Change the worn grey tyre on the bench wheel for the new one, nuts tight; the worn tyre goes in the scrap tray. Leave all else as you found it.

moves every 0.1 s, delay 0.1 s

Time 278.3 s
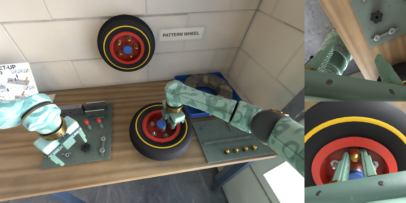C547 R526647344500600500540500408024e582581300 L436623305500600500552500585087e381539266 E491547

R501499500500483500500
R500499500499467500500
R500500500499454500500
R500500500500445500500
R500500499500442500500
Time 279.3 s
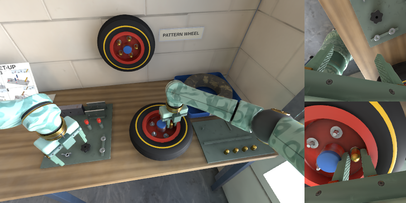C547 R526647344500600500581500559024e583580300 L436623305500600500552500585087e381539266 E491547

R500499499500441500500
R501500500500441499500
R500500500500441499500
R500500500499442500500
R500499499499442500500
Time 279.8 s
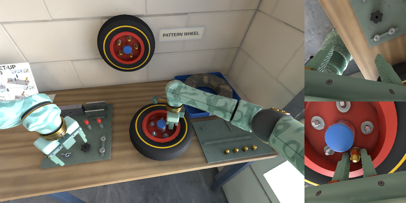C547 R526647344500600500482500598024e583580300 L436623305500600500552500585087e381539266 E491547

R500499499500441500500
R500500499501441500500
R500500500500443500500
R500500500500449500500
R500499500500459500500
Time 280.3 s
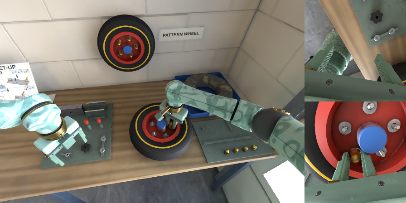C547 R526647344500600500405500532024e583580300 L436623305500600500552500585087e381539266 E491547

R500499499500477500500
R500499499500492500489
hold
R500500500
hold
